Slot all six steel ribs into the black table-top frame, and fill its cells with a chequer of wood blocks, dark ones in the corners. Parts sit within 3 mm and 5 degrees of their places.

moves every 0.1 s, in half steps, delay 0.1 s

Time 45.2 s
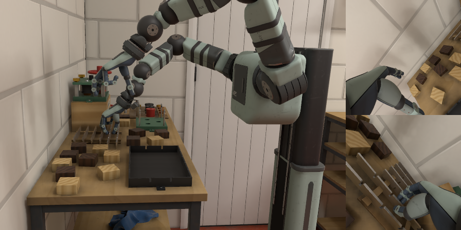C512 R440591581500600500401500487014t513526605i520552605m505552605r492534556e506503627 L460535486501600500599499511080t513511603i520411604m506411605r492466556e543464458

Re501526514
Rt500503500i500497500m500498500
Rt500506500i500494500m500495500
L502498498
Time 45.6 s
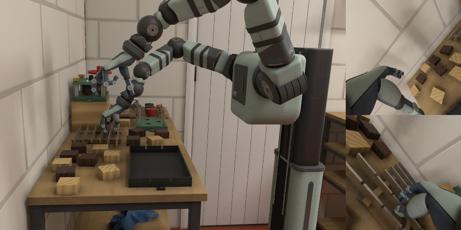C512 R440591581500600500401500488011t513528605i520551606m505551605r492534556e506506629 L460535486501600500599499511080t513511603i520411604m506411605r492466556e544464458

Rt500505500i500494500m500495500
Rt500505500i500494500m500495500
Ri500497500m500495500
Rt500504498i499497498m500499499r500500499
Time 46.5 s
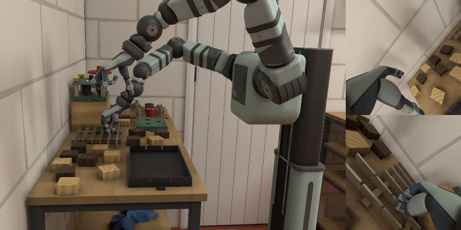C512 R440591581500600500401500488000t513533605i520544606m505545605r492534553e506506629 L460535486501600500599499511080t513511603i520411604m506411605r492466556e544464458

R504496500i499495497r500500498
R504488500
R504476500i499495497r500500498
R504460500
R508448492
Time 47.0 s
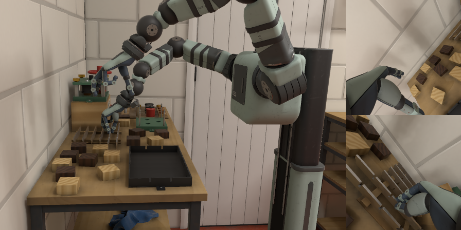C512 R440588581500600500401500487000t513532605i520544606m505545605r492534550e507504629 L460535486501600500599499511080t513511603i520411604m506411605r492466556e544464458

R523440471498500500500i499495497r500501498
R539444448
R552468431
R562488421502500502500t503512495i499498498r500501499
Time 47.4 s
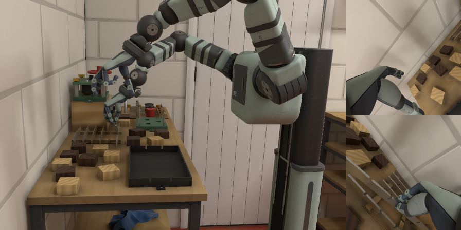C512 R446577574500600499401500487000t511532605i520542606m505546605r492535548e507497626 L460535486501600500599499511080t513511603i520411604m506411605r492466556e544464458

R566496414
R566496414500500502500e476486433
R568496414498500502500
R566498418498500504500
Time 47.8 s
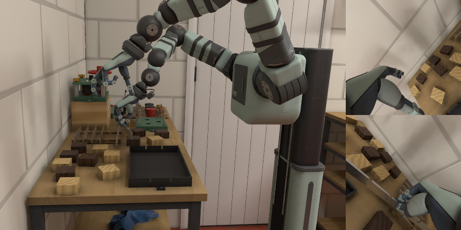C512 R460576555499600500401499487000t512532604i520542606m505546605r492536547e503492611 L460535486501600500599499511080t513511603i520411604m506411605r492466556e543464458

R566498416
R568498414500500502500
R568496416500500504500e508476383
R568496416e520476381
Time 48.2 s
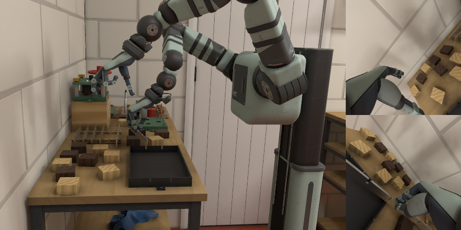C512 R475577538497600500401497487000t512532604i520542606m505546605r492536547e502487588 L460535486501600500599499511080t513511603i520411604m506411605r492466556e543464458

R566496416498502502500e518494391
R566498418e519508403
R566500418e529510402
R562504423500500502500t504512496i499497498e533510408
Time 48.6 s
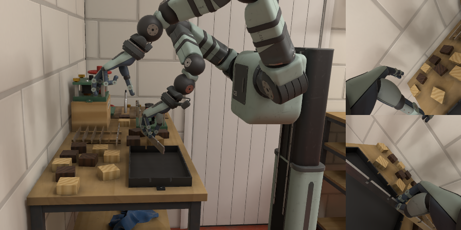C512 R489577519495600500401495488000t512532604i520542606m505546605r492536547e508487565 L460535485501600500599499511080t513511603i520411604m506411605r492466556e543464458

R553512435e528518424
R542522454e511536447
R523526477e493546472
R508522494e485540489
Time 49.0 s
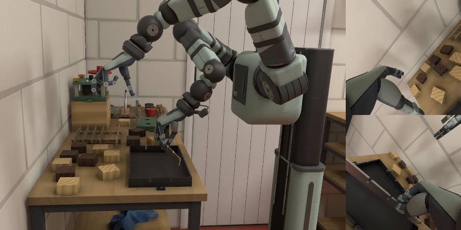C512 R499581506494600500401494488000t512532604i519542606m505546605r492536547e511494552 L461535485501600500599499511080t513511603i520411604m506411605r492466556e543464458

R502512502e490522499
hold
hold
hold
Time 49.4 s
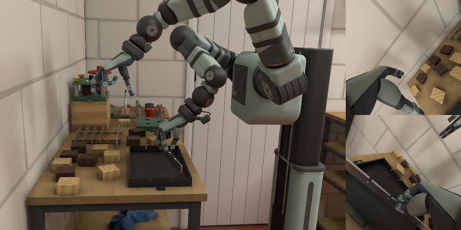C512 R499583506494600500401494488000t512532604i519542606m505546605r492536547e510496551 L460535485501600500599499511080t513511603i520411604m506411605r492466556e543464458

hold
hold
R500498504
R500498504
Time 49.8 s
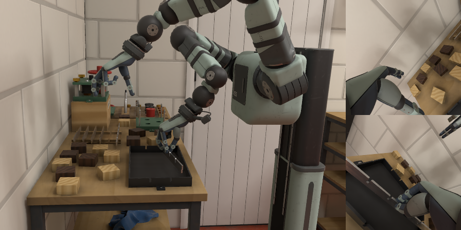C512 R499583506494600500401494488000t512532604i519542606m505546605r492536547e510496552 L460535485501600500599499511080t513511603i520411604m506411605r492466556e543464458

hold
hold
R502498504
R502498504500502500500
R500498504500504500500
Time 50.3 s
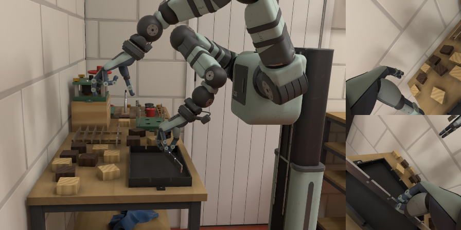C512 R499583506494600500401494489000t512532604i519542606m505546605r492536547e510496552 L460535485501600500599499511080t513511603i520411604m506411605r492466556e543464458

R500498502500504500500
R502498502500504500500
hold
hold
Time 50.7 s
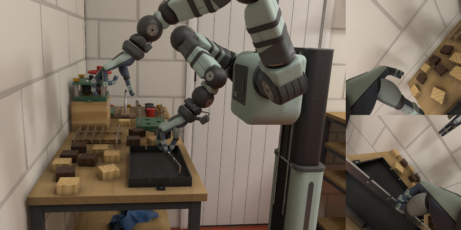C512 R499583506494600500401494491000t512532604i519543606m505546605r492536547e510497551 L460535485501600500599499511080t513511603i520411604m506411605r492466556e543464458

hold
hold
hold
hold
